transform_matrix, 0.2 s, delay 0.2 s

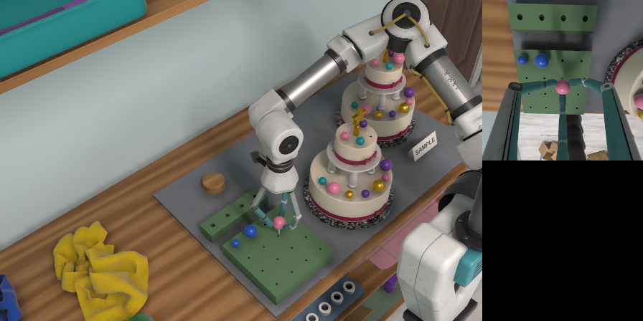R 418 71 109, 0 0 -100, -48 -88 0, 29, tips 0 -20 199, 19 11 199, -18 10 200. Camera -177 645 1158, 56 -44 -71, -65 -76 -4
matrix: 0.877 -0.481 -0.001 0.418 -0.481 -0.877 0.003 0.071 -0.002 -0.003 -1.000 0.109; gripper: 0.029; thumb: 0.000 -0.020 0.199; index: 0.019 0.011 0.199; middle: -0.018 0.010 0.200

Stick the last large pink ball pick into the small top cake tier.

matrix: 0.899 -0.438 -0.003 0.400 -0.438 -0.899 -0.004 0.015 -0.001 0.005 -1.000 0.169; gripper: 0.014; thumb: 0.000 -0.016 0.198; index: 0.012 0.008 0.197; middle: -0.012 0.008 0.198
